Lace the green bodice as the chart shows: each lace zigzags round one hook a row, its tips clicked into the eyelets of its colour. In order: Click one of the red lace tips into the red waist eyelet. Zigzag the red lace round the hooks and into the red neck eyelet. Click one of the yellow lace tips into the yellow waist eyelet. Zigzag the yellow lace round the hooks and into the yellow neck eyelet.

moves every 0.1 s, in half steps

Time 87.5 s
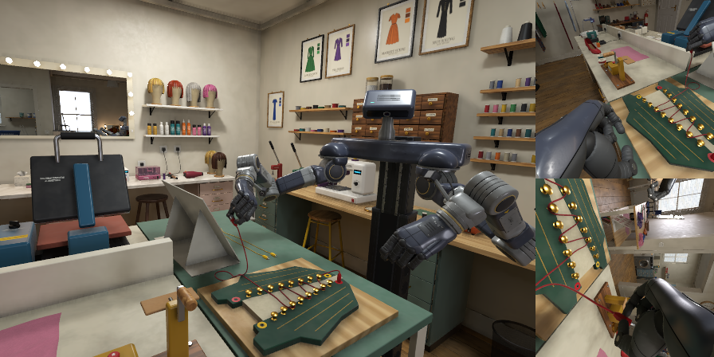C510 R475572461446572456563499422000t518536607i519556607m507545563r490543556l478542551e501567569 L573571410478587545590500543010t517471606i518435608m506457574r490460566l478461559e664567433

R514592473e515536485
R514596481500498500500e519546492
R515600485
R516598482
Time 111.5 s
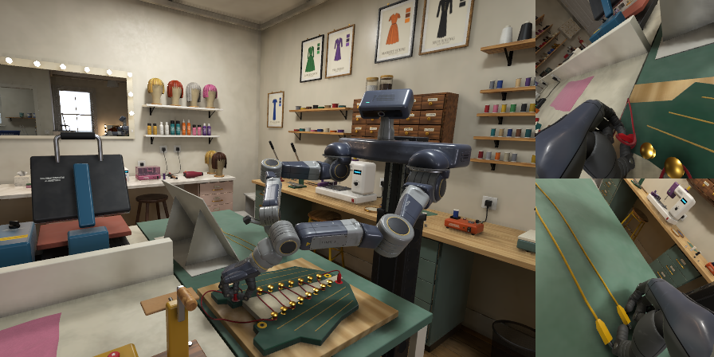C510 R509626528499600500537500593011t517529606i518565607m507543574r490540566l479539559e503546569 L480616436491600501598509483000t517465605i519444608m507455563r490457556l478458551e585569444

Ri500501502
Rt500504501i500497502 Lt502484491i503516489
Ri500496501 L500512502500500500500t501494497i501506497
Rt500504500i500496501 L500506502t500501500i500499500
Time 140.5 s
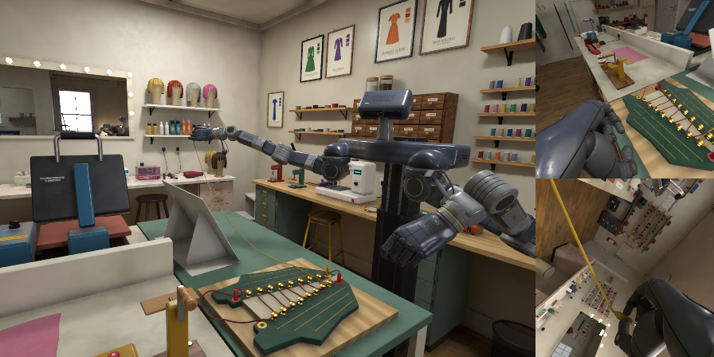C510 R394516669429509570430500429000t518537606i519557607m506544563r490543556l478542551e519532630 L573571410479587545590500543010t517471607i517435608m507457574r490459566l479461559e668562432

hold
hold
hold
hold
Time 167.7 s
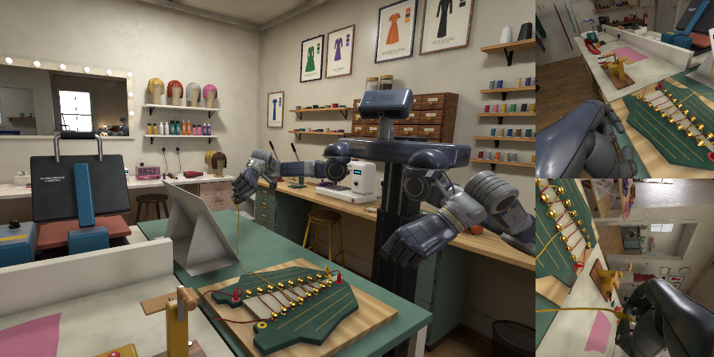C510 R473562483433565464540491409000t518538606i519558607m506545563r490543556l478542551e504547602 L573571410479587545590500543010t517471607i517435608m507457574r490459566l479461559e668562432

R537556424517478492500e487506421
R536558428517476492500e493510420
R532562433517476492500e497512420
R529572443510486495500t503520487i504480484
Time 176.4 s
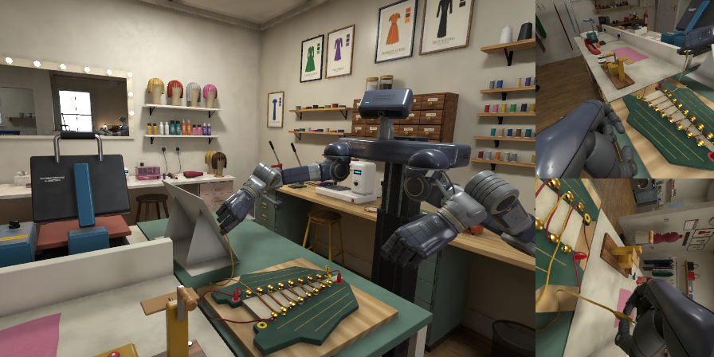C510 R465578465432574499500499400000t518537606i519558607m506545563r490543556l478542551e505554567 L573571410479587545590500543010t517471607i517435608m507457574r490459566l479461559e668562432

R520578456e516530458
R526570451
R530562449500498500500
R533550445500494498500
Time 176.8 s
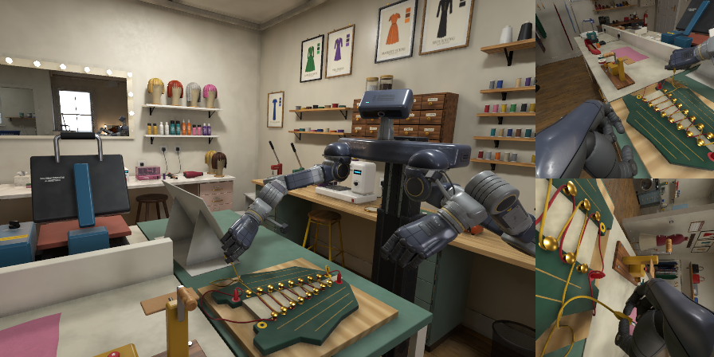C510 R472596452433575499502500400000t518537606i519557607m506545563r490543556l478542551e509560557 L573571410478587545590500543010t517471607i517435608m507457574r490459566l479461559e668562432

R535540443500488498500
R539530440500482496500
R541522442499480494500
R541514444499480494500
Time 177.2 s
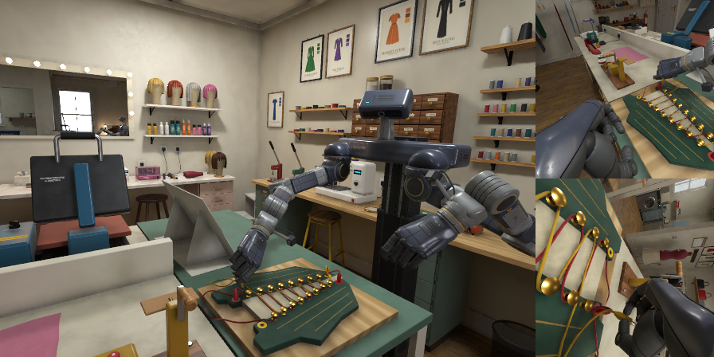C510 R480603438437577491514501401000t518537606i519557607m506545563r490543556l478542551e515562546 L573571410479587545590500543010t517471607i517435608m507457574r490459566l479461559e668562432

R539514446499478494500
R537512448499478494500
R536510451499480494500
R534508455500482496500
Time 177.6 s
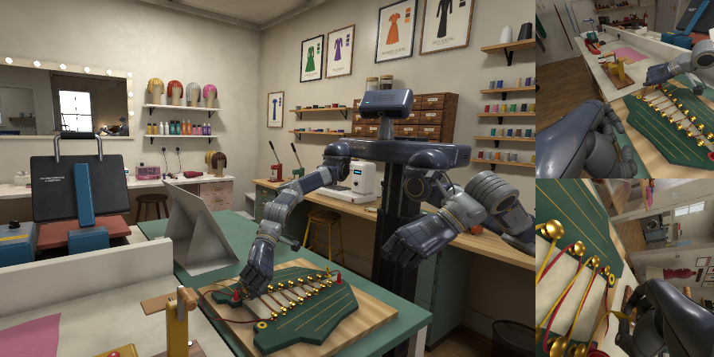C510 R488606425442580482530500405000t518537606i519557607m506545563r490543556l478542551e523562536 L573571410479587545590500543010t517471607i517435608m507457574r490459566l479461559e668562432

R529508463500486496500
R516504482500492498500
R506500497
hold
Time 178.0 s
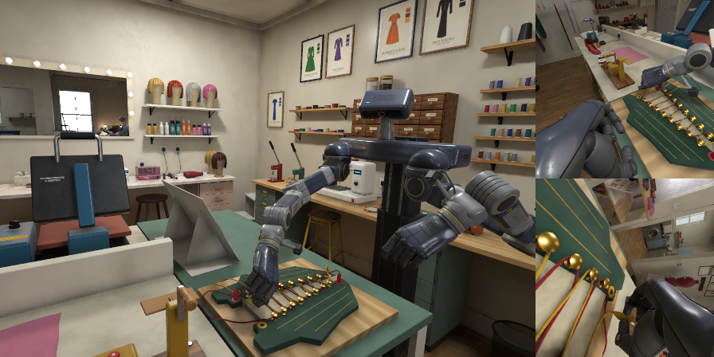C510 R491607421444581479535500406000t518537606i519557607m506545563r490543556l478542551e528561530 L573571410478587545590500543010t517471607i517435608m507457574r490459566l479461559e668562432

hold
hold
hold
R505498506
hold
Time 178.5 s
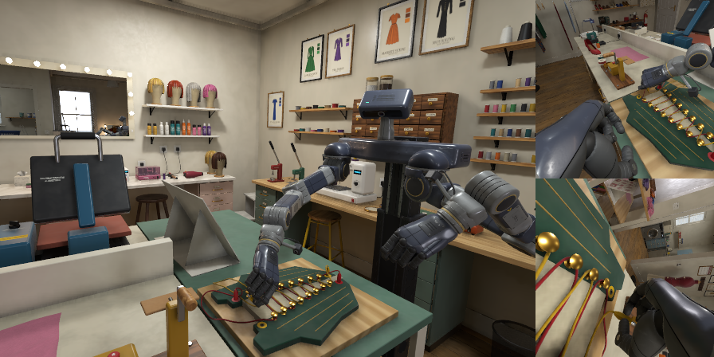C510 R491607421444580479535500406000t518537606i519557607m506545563r490543556l478542551e528561530 L573571410478587545590500543010t517471607i517435608m507457574r490459566l479461559e668562432

hold
hold
hold
R513486509497504486500
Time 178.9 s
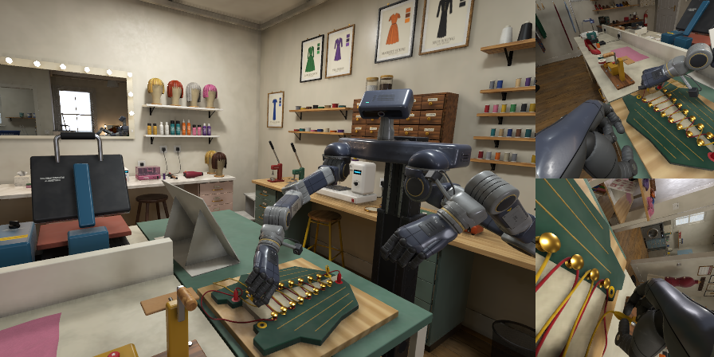C510 R492607421445581479534499406000t518537606i519557607m506545563r490543556l478542551e528561530 L573571410478587545590500543010t517471607i517435608m507457574r490459566l479461559e668562432

R527472514495508472500e483492514
R543456526492510459500e467496535
R554448537489512451500e460506546
R539460537489516445500
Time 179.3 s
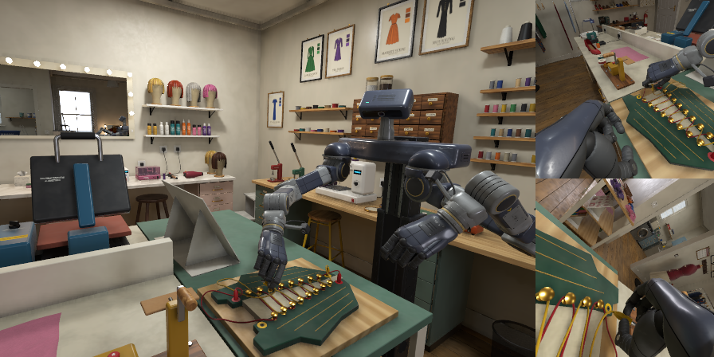C510 R502598426472593477523483404000t518537606i519557607m506545563r490543556l478542551e521561538 L573571410478587545590500543010t517471607i517435608m507457574r490459566l479461559e668562432

R520476526491516441500 L499498506
R514484525490516437500 L483500514496508500500
R517484531488516437500 L464498523492516501500
R517484537488516437500 L445496537486524501500
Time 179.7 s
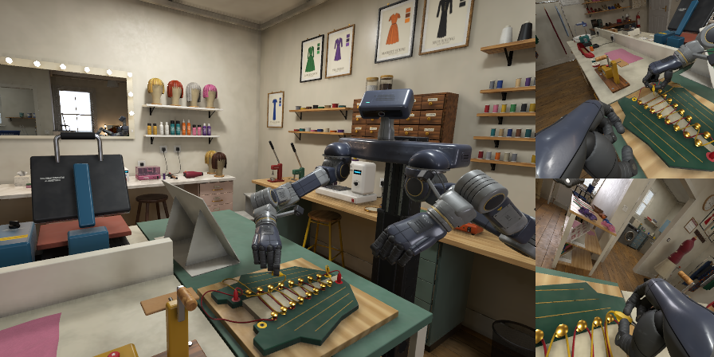C510 R507595431509595471503471404000t518537606i519557607m506545563r490543556l478542551e518567545 L569571412481588544593502537010t517471607i517435608m507457574r490459566l479461559e665562430

R522482540490516435500 L434496546482530502500
R524482542490514435500e498544540 L430496551482532502500e441486473
R526484540490514437500e502546542 L432496548482532504500e440484475
R526484538488512437500e512554541 L432496548482532504500e434484478
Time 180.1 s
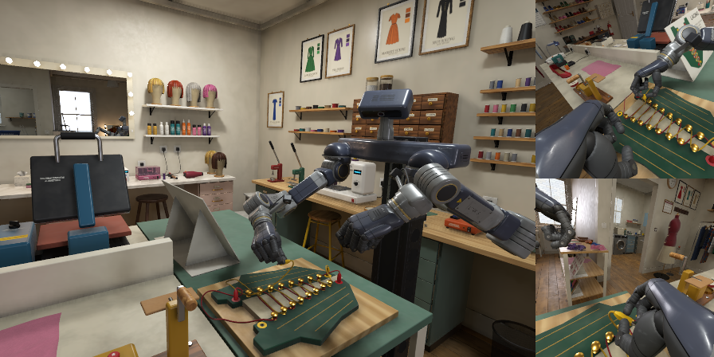C510 R514591440553575460473469409000t518537606i519557607m506545563r490543556l478542551e518578554 L552571423490594534599507510010t517471607i517435608m507457574r490459566l479461559e653559425

R528486540488512437500 L432496548484532503500e428482480
R528488540488510437500 L432496548482532504500
R528486540488508435500 L434496548482532504500
R528488540486508435500 L444498541482532504500
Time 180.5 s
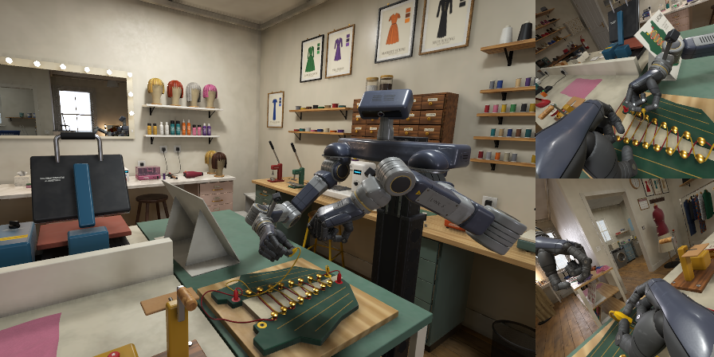C510 R521586447577537449453480414000t518537606i519557607m506545563r490543556l478542551e524592563 L538570432495597523598509484010t517471607i517435608m507457574r490459566l479461559e637555421

R530490537486508437500 L453498536482532504500
R531490535484504439500 L454502542482532502500e436480500
R529490533485502445500 L448508551482530502500e434484504
R523492528488502457500 L453514555482530504500e438494508
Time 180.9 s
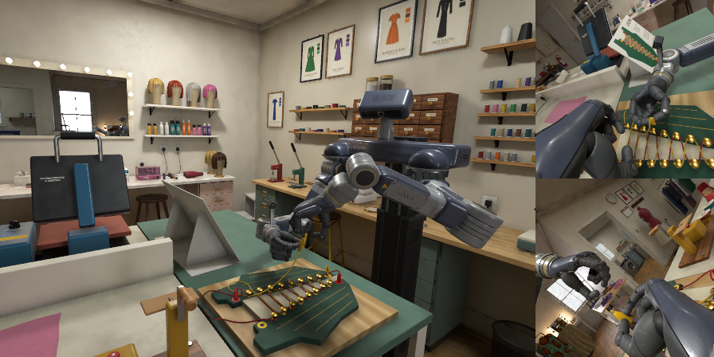C510 R527583454583496444444494417000t518537606i519557607m506545563r490543556l478542551e536604570 L527572441498599510591506459010t517471607i517435608m507457574r490459566l479461559e623552421

R516494521491500469500 L461518554484530503500e447496509
R511496511494500482500 L474516541486526503500
R504498504497500494500 L484510528490518503500
R502498502 L493504515494510501500
